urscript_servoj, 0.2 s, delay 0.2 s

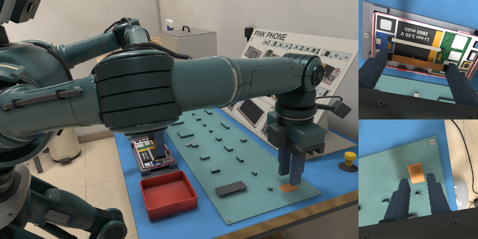R joints 111 47 -120 72 -72 81 23, 550 -361 37, 0 0 -100, -5 -100 0, 25. L joints 104 -5 -96 93 -76 83 -84, 333 -115 45, 0 1 -100, 0 100 1, 83. Torso joints 264. Base. Camera 222 -735 376, 26 88 -40, 95 -31 -9
servoj([1.9311, 0.8180, -2.0912, 1.2553, -1.2619, 1.4142, 0.4005]) # right
rq_move(197) # right
servoj([1.8161, -0.0879, -1.6740, 1.6267, -1.3306, 1.4435, -1.4590]) # left
rq_move(62) # left
set_torso([0.264])
set_base([0.000, 0.000, 0.0000])

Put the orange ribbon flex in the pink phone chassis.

servoj([1.8136, -0.1091, -1.6756, 1.6300, -1.3370, 1.4358, -1.4355]) # left
rq_move(71) # left
